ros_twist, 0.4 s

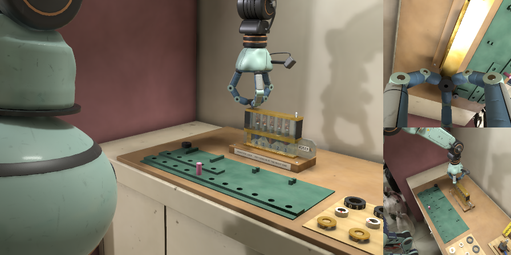R 556 39 130, 0 -1 -100, -99 14 0, 21, tips 0 -20 132, 15 8 131, -16 8 131. Base. Camera -265 -565 341, 68 68 -26, 71 -70 1

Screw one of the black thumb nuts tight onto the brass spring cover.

twist: {linear: {x: 0.000, y: 0.000, z: -0.011}, angular: {x: 0.00, y: 0.00, z: 0.00}}
gripper: {position: 0.006}
thumb: {thumb_x: 0.000, thumb_y: 0.000, thumb_z: 0.000}
index: {index_x: 0.000, index_y: 0.000, index_z: 0.000}
middle: {middle_x: 0.000, middle_y: 0.000, middle_z: 0.000}
cmd_vel: {linear: {x: 0.000, y: 0.000}, angular: {z: 0.000}}
